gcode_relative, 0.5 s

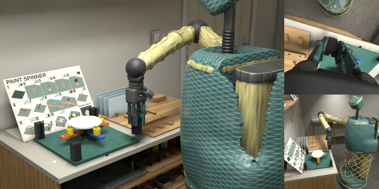R 444 112 117, -1 0 -100, -10 100 0, 32. Base. Camera -879 1062 731, 77 -57 -29, -60 -80 -1

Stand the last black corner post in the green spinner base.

G91 G1 X23.5 Y4.3 Z-13.3 A-0.3 B-0.3 C-0.5 S21.7
